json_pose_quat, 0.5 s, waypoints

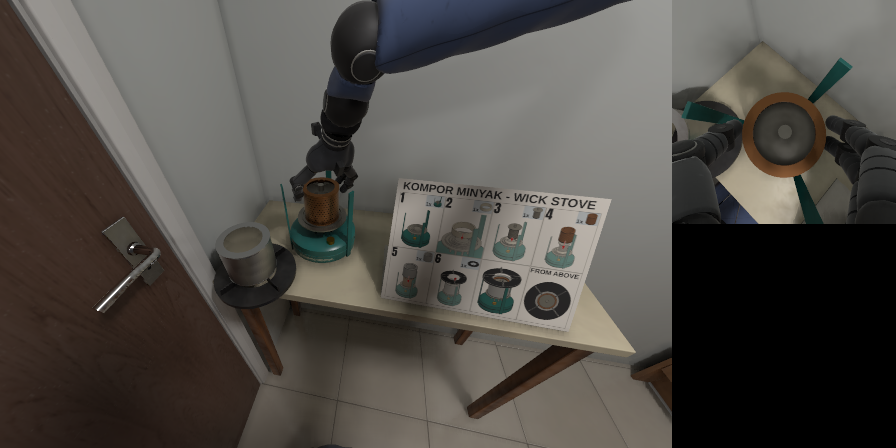R 675 122 196, 36 27 -89, 59 -81 0, 108, tips 0 -66 177, 15 64 178, -15 64 178. Base. Head 8 40. Camera 140 8 535, 76 10 -65, 13 -99 0
{"arm": {"position": [0.675, 0.122, 0.196], "rotation": [0.074, -0.925, -0.302, -0.219], "gripper": 0.108, "thumb": [0.000, -0.066, 0.177], "index": [0.015, 0.064, 0.178], "middle": [-0.015, 0.064, 0.178]}, "base": [0.000, 0.000, 0.000], "head": [0.134, 0.700]}

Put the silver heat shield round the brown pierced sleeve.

{"arm": {"position": [0.673, 0.122, 0.254], "gripper": 0.112, "thumb": [0.000, -0.069, 0.177], "index": [0.015, 0.067, 0.178], "middle": [-0.015, 0.067, 0.178]}}
